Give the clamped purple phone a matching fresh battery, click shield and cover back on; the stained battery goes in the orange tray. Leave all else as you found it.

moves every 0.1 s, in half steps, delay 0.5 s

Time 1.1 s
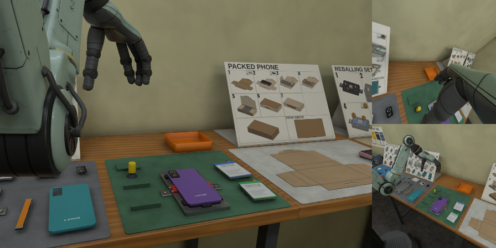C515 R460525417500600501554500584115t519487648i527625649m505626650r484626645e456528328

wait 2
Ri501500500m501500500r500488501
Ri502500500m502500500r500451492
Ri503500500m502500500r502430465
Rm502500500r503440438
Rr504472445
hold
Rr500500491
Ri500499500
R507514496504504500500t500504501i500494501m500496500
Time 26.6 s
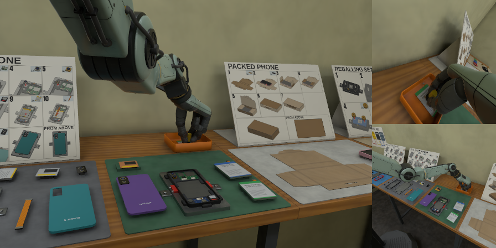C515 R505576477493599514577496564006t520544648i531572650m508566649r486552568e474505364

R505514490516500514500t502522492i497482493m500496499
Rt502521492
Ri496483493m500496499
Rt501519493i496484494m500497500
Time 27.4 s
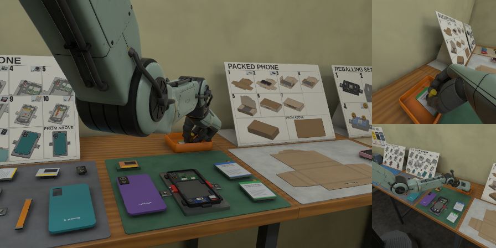C515 R507576475469585543577496563005t521545648i532571650m508565648r486552568e479520347

R525450442484500486500i497487495m500499499
R534472422485502491500t502514495
R540490413486500492500m501499500
R544502409487500491500t502516495i496485495m501498500
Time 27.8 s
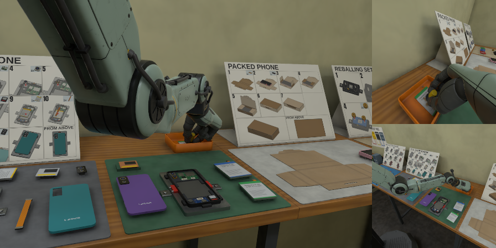C515 R508574473471587540578498563005t520544648i532571650m508566649r486552568e479521346

R544502409487500491500t502517494i496484494m500497499
R543500407487500491500
R543498407487500491500t502516494i497485494m500498499
R543500407487502491500t502515495i497486495
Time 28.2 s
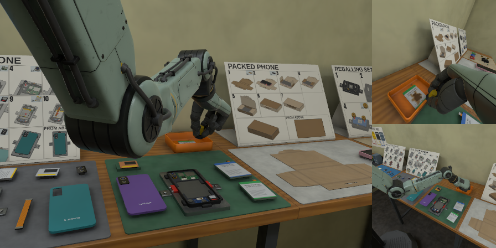C515 R515565459479593531578497562006t520544648i532572650m508566649r486552568e479525340

R543500407487502491500
R543502407486500492500
R543500407486500492500
R543502410487500491500
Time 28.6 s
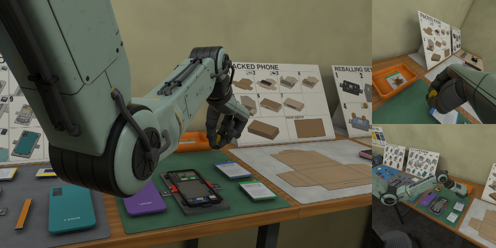C515 R525565439486596523578497562006t520544648i531572650m508566649r486552568e479531328

R540506416487502491500
R527518438
R515530464496500498500
R508524483t501513496i498487496m500499500
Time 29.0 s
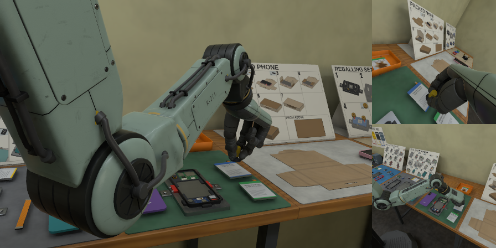C515 R535565419492599515579497562006t520544648i531572650m508566649r486552568e478535318

R503512493497500499500t501511496i498488496m501500500
Rt501510497
Rt501509497i498490496
R500500500i497489496
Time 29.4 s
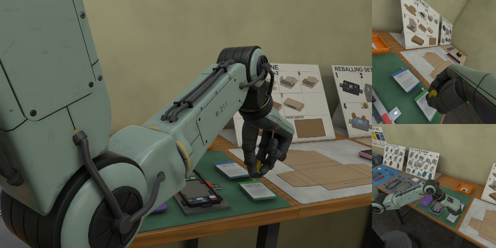C515 R543568403497600509579497561006t520544648i531572650m508566649r486552568e477538309

hold
R500502500t501513496i497488496m500499500
R500512500506498501500t502522492i497483494m499495498
R502520499510498505500t503526490i496481493m499493497
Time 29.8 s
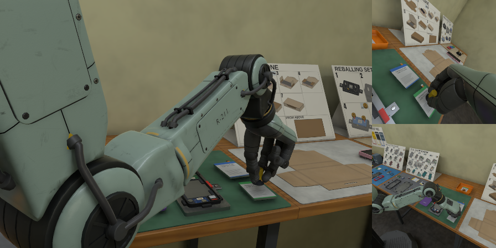C515 R543571402497600508579497561006t520544648i531572650m508566649r486552568e476538308

R501520497508500505500t504528488i496480492m500491496
R499514498t504526489m500492496
R500512500m500493497
R500510500t503525490
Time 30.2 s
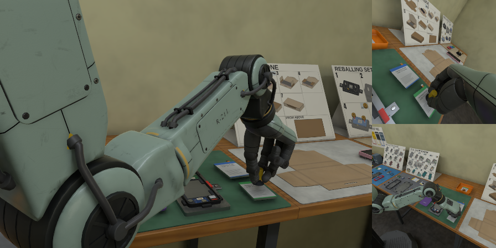C515 R544571402497600509579497561006t520544648i531572650m508566649r486552568e476538308

R499508498t504529488i495478491m499491496
R499506498t504533485i495476490m499489495
R500498500t505536482i495474488m499487493
R500488500500500500500
